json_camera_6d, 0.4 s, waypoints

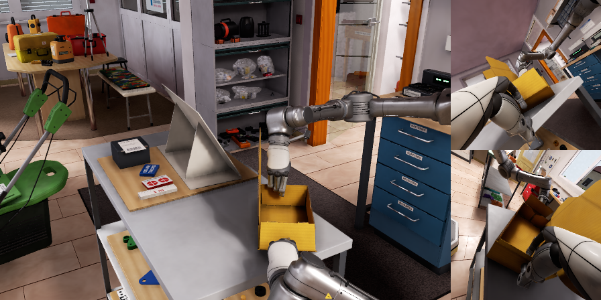R 172 135 1329, 1 92 39, -19 39 -90, 0, tips 18 38 120, 20 60 121, 7 49 67, -11 46 60. L 148 279 1054, 7 41 91, 3 91 -41, 10, tips 16 -31 122, 18 -68 123, 7 -47 80, -11 -44 71. Base. Camera 692, -2 -92 -39
{"right": {"position": [0.172, 0.135, 1.329], "rotation": [0.982, 0.061, -0.179, -0.189, 0.388, -0.902], "gripper": 0.000, "thumb": [0.018, 0.038, 0.120], "index": [0.020, 0.060, 0.121], "middle": [0.007, 0.049, 0.067], "ring": [-0.011, 0.046, 0.060]}, "left": {"position": [0.148, 0.279, 1.054], "rotation": [0.997, -0.053, -0.055, 0.026, 0.910, -0.413], "gripper": 0.010, "thumb": [0.016, -0.031, 0.122], "index": [0.018, -0.068, 0.123], "middle": [0.007, -0.047, 0.080], "ring": [-0.011, -0.044, 0.071]}, "base": [0.000, 0.000, 0.000]}

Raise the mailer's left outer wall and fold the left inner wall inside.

{"right": {"position": [0.174, 0.141, 1.330], "rotation": [0.982, 0.055, -0.180, -0.187, 0.388, -0.903], "gripper": 0.000, "thumb": [0.020, 0.063, 0.111], "index": [0.024, 0.041, 0.107], "middle": [0.007, 0.048, 0.068], "ring": [-0.011, 0.046, 0.060]}, "left": {"position": [0.151, 0.241, 1.070], "rotation": [0.997, -0.053, -0.057, 0.024, 0.907, -0.421], "gripper": 0.012, "thumb": [0.017, -0.031, 0.122], "index": [0.017, -0.072, 0.124], "middle": [0.007, -0.047, 0.081], "ring": [-0.011, -0.044, 0.071]}, "base": [0.000, 0.000, 0.000]}
